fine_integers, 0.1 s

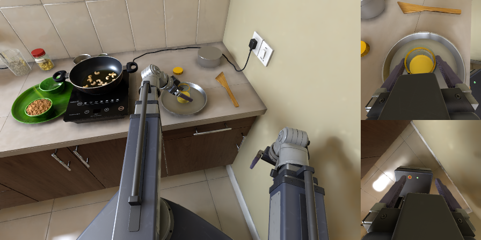R 446 -68 815, 0 0 -100, 0 -100 0, 80. L 594 389 876, 59 -31 -74, -47 -88 0, 80. Camera 23 43 1508, 52 34 -78, 55 -83 0
44640,-6838,81475,31408,-1,-14,8000,59365,38933,87574,27007,-6710,10387,7959

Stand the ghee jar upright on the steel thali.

44634,-6837,81488,31413,-1,-11,8000,58804,39249,88340,26655,-6630,11045,7959
